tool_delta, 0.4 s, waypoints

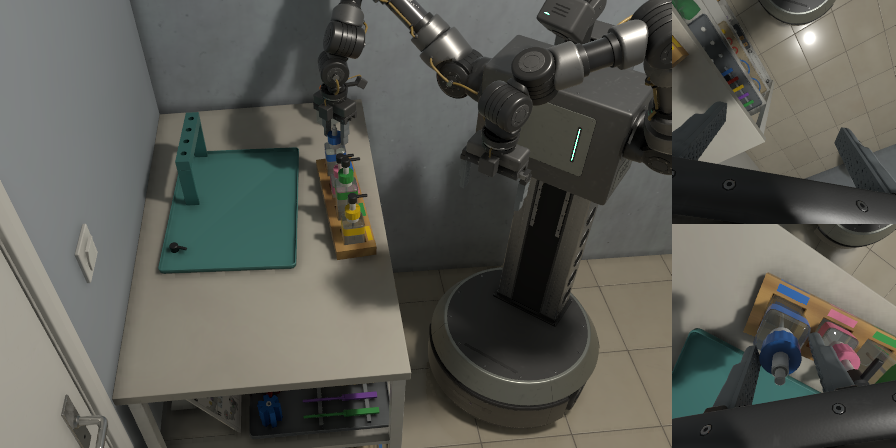R -41 1145 1477, 0 100 0, 74 0 -67, 49. L 278 957 1037, 0 100 0, 80 0 -60, 110. Base. Camera 1289, -3 71 71, 100 4 0

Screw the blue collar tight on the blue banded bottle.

R499499498500500396500 L500500500 B500500500
